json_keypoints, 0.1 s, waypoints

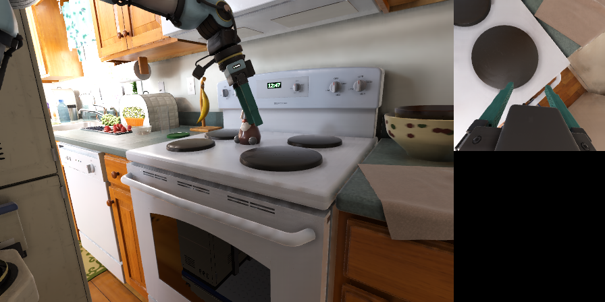R 690 -342 1050, 19 -28 -94, -70 -71 7, 68. Camera 196 -659 1118, 75 62 -24, 63 -78 -5
{"arm": {"points": [667.0, -307.8, 1163.3, 720.6, -310.4, 1047.4, 659.0, -372.8, 1053.6]}}

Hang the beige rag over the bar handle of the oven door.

{"arm": {"points": [672.2, -334.0, 1155.4, 728.2, -341.6, 1040.7, 663.0, -400.5, 1046.6]}}
